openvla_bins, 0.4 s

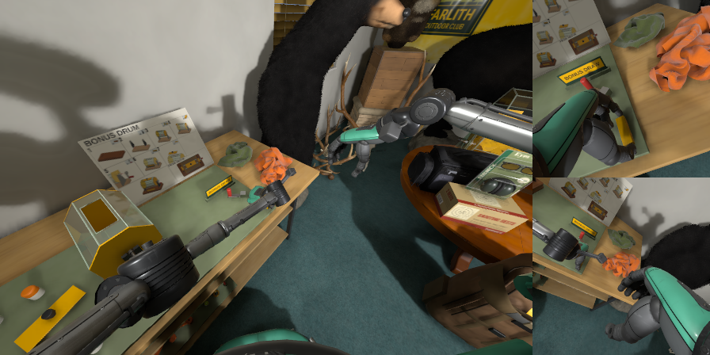R 219 -33 503, -1 74 67, -64 -52 56, 57, tips 15 10 125, 21 83 125, 4 83 125, -13 83 121, -27 86 109. L -8 103 735, 16 57 81, 80 41 -44, 34, tips 15 -13 124, 15 -81 126, 6 -44 74, -10 -40 66, -21 -39 59. Base. Head -9 40. Camera 603, 1 -74 -68

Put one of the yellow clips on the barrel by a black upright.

128 128 128 128 128 128 152 128 128 128 128 128 128 128 128 128 128 128 128 128 128 128 128 128 128 128 128 128 42 128 123 128 128 134 127 128 128 128 128 128 128 128 128 128 128 128 128 128 128
